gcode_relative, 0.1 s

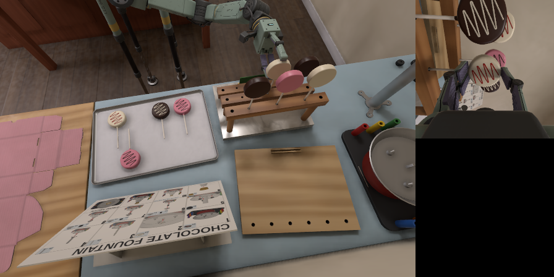R 757 491 229, 100 1 1, -1 9 100, 66. Base. Camera 1156 245 694, -40 2 -92, 14 99 -4

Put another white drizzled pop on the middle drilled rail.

G91 G1 X0.0 Y0.0 Z-3.8 A0.0 B0.0 C0.0 S62.5
